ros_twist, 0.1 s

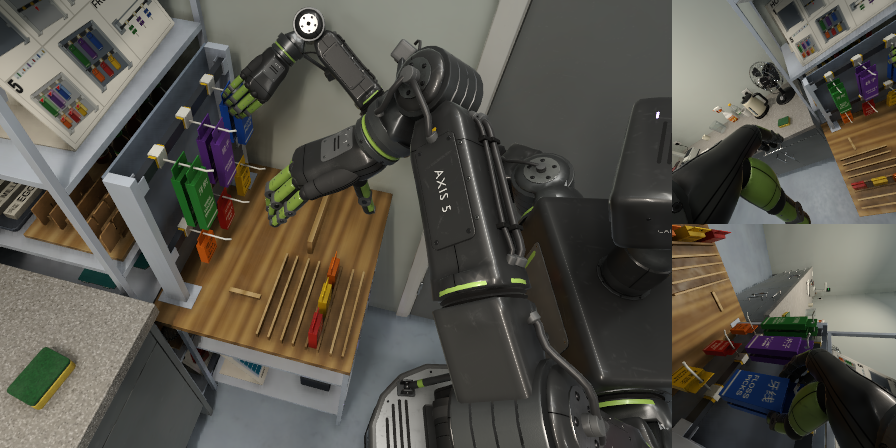R 614 -518 374, 68 -17 -71, 24 97 -1, 47, tips 15 16 124, 21 78 126, 4 78 125, -12 72 122, -28 74 109. L 422 -67 583, 0 0 -100, -100 0 0, 96, tips 15 12 123, 21 -106 124, 4 -106 125, -13 -107 122, -28 -104 102. Base. Camera 418 304 1044, -2 -59 -80, -100 -2 4

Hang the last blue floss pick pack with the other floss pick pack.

right_twist: {linear: {x: 0.000, y: 0.000, z: 0.000}, angular: {x: 0.00, y: 0.05, z: 0.00}}
right_gripper: {position: 0.032}
right_thumb: {thumb_x: -0.005, thumb_y: -0.055, thumb_z: 0.010}
right_index: {index_x: 0.002, index_y: 0.034, index_z: 0.005}
right_middle: {middle_x: -0.001, middle_y: 0.019, middle_z: 0.005}
right_ring: {ring_x: 0.000, ring_y: 0.000, ring_z: 0.000}
right_little: {little_x: 0.000, little_y: 0.000, little_z: 0.000}
left_twist: {linear: {x: 0.000, y: 0.000, z: 0.000}, angular: {x: 0.00, y: 0.00, z: 0.00}}
left_gripper: {position: 0.096}
left_thumb: {thumb_x: 0.000, thumb_y: 0.000, thumb_z: 0.000}
left_index: {index_x: 0.000, index_y: 0.000, index_z: 0.000}
left_middle: {middle_x: 0.000, middle_y: 0.000, middle_z: 0.000}
left_ring: {ring_x: 0.000, ring_y: 0.000, ring_z: 0.000}
left_little: {little_x: 0.000, little_y: 0.000, little_z: 0.000}
cmd_vel: {linear: {x: 0.000, y: 0.000}, angular: {z: 0.00}}
